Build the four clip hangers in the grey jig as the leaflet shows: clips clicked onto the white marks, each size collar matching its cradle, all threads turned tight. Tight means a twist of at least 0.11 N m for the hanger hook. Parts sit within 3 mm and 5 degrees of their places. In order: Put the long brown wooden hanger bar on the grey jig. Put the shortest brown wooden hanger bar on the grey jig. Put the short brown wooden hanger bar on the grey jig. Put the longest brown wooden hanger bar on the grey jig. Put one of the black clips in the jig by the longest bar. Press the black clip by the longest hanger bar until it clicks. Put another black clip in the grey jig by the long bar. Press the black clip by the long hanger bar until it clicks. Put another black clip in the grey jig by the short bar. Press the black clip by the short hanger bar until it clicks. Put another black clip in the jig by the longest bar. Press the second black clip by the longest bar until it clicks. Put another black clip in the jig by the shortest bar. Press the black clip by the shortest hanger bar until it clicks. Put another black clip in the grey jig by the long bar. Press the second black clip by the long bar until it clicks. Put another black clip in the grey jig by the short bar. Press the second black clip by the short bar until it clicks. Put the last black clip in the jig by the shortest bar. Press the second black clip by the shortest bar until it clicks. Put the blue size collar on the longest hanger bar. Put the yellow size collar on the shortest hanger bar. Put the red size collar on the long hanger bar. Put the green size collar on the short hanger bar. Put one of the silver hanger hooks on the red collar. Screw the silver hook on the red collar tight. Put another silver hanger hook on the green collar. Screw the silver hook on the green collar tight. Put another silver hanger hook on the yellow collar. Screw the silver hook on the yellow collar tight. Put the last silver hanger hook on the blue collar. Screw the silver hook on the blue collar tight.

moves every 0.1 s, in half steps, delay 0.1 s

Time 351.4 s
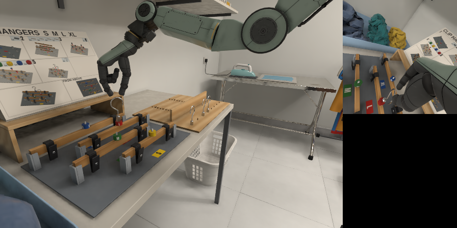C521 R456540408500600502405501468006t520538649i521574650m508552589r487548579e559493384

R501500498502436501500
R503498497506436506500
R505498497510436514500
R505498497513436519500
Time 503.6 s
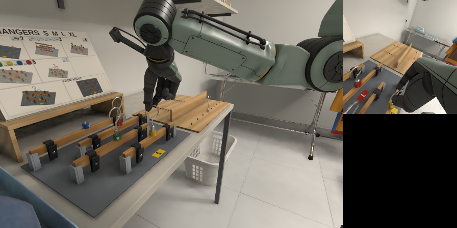C521 R488545388473595514544499590006t520538649i521574650m508553589r487548580e579512352

R492488504492446458500
R491488501497436470500
R496488501500426485500
R502488501501422496500
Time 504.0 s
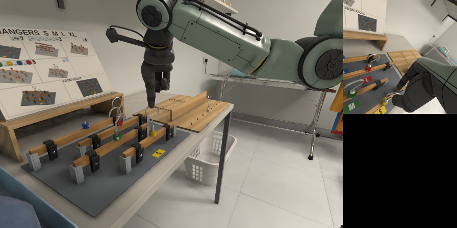C521 R488543389498600499494500600006t520538649i521574650m508553589r487548580e578511355

R504488499500422500500
R502492501499424502500
R497498501499426502500
R498502499499428502500
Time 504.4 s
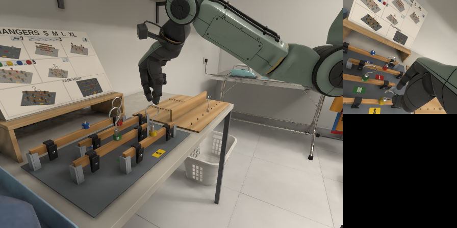C521 R488540389501600500439501579006t520538649i521574650m508553589r487548580e589515357

R500500500499430504500
R502498501499432504500
R502500501499432502500
R500502500497430501500
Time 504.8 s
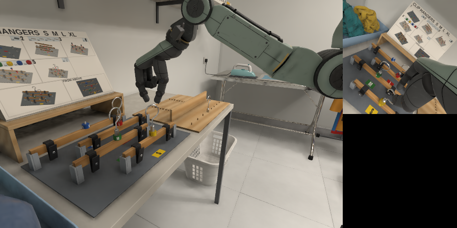C521 R488540389500600500409500542006t520538649i521574650m508553589r487548580e594517361

R498502499497430501500
R500500500498428499500
R502500501498426499500
R500498500497424501500
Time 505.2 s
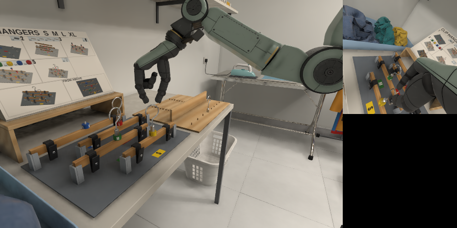C521 R488540389500600500401500483006t520538649i521574650m508553589r487548580e590515366

R498500499498418499500
R500500500498414499500
R500500500498414499500
R501502498501416503500
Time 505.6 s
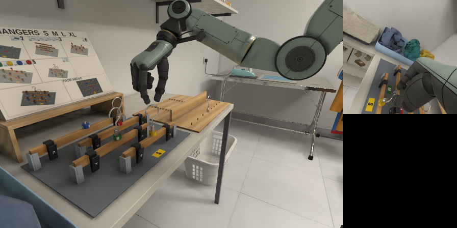C521 R488540389499600500430500429006t520538649i521574650m508553589r487548580e579509375

R505510497507428517500
R507520498509448526500
R505520497503486505500
R497514501493526481500
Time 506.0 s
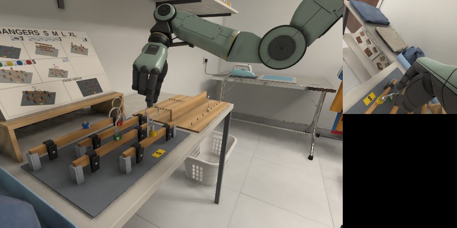C521 R488543389487599502476499403006t520538649i521574650m508553589r487548580e572504379

R493510502492560479500
R495506503494580487500
R501502498497584495500
R505498497500584500500
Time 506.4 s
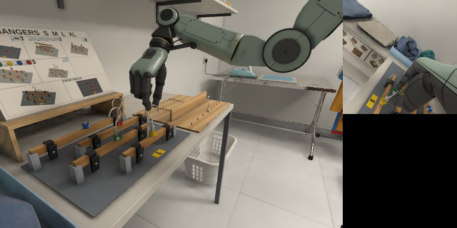C521 R488545389500600500441500419006t520538649i521574650m508553589r487548580e576507377

R503500499500582500500
R500502500500580500500
R500502500502578501500
R500500500502574501500
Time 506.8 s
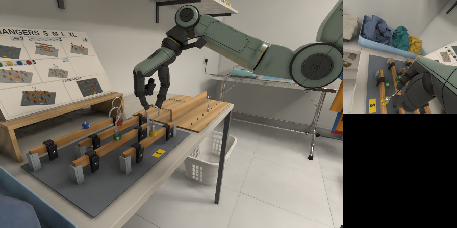C521 R488545389501600499405501468006t520538649i521574650m508553589r487548580e588514368

R501500498501570503500i500500499
R503500499501566503500
R500500500502566501500
R500500500503566499500
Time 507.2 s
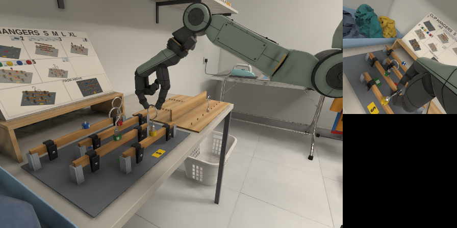C521 R488545389500600499402500521006t520538649i521574650m508553589r487548580e595517362

R500500500503566499500
R501500498502568501500
R500500500502570501500t500500501i500500501
R500500500501574498500
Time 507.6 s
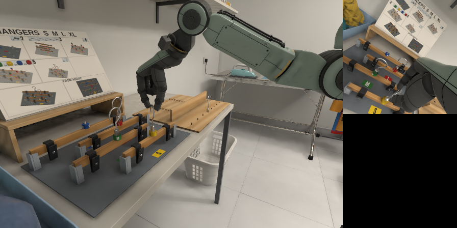C521 R488545389500600499425500567006t520538649i521574649m508553589r487548580e594517358

R500500500501578498500
R500500500501580498500
R501500498500582500500t500501499
R503500499500576513500
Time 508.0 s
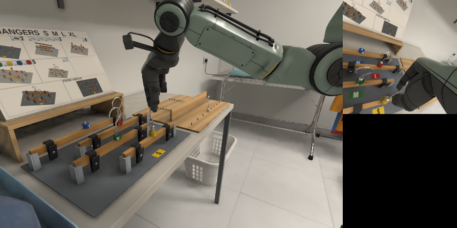C521 R488546389499600499475501597007t519537650i521575651m508553589r487548580e583513355

R509500499502562532500
R512502495508556542500
R510502495510560535500
R504502493509558524500
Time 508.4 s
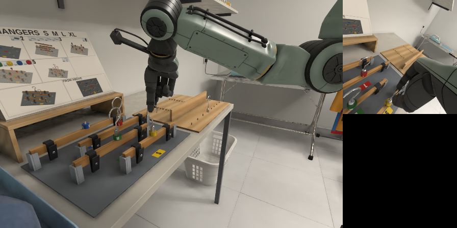C521 R489546388478597506525500597007t519538649i521575651m508553589r487548580e581512353

R499502496506538513500i500499499
Rt501501499
Ri499499499
hold
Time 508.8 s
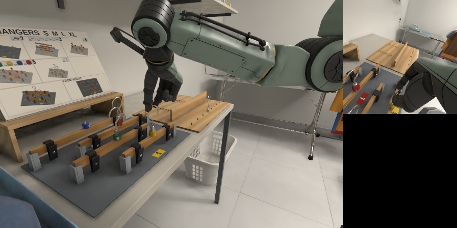C521 R489546388470594518552500586006t519538648i521574650m508553589r487548580e578511351

Rt501501500
hold
R497498503497486495500i499500500
R494494505492458485500
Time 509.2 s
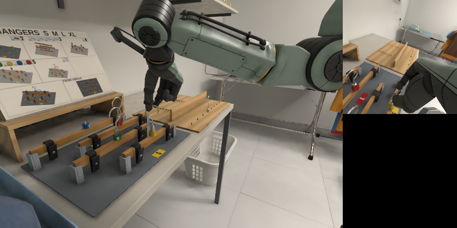C521 R489546388471594518551500586006t519538648i521574650m508553589r487548580e578511352

R494490506491442474500t501500501
R492488506491444463500t500500501i500501501
R491488503492446458500
R491488501497436470500
